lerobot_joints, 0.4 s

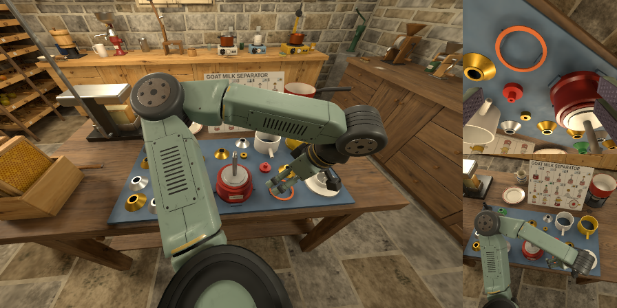R joints -24 115 73 131 73 102 37, 511 -200 134, 29 20 -93, -55 83 1, 120. Torso joints 617. Base. Head -5 45. Camera 237 -7 529, 70 -6 -71, -9 -100 0
{"j1.pos": -23.9, "j2.pos": 115.2, "j3.pos": 73.3, "j4.pos": 131.5, "j5.pos": 72.6, "j6.pos": 102.1, "j7.pos": 37.3, "grip.pos": 100, "t1.pos": 617.1, "forward.pos": 0.0, "left.pos": 0.0, "turn_left.pos": 0.0, "pan.pos": -4.9, "tilt.pos": 45.0}

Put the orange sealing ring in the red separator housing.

{"j1.pos": -11.6, "j2.pos": 116.3, "j3.pos": 84.0, "j4.pos": 126.0, "j5.pos": 76.1, "j6.pos": 101.8, "j7.pos": 26.6, "grip.pos": 92, "t1.pos": 617.6, "forward.pos": 0.0, "left.pos": 0.0, "turn_left.pos": 0.0, "pan.pos": -4.9, "tilt.pos": 45.0}
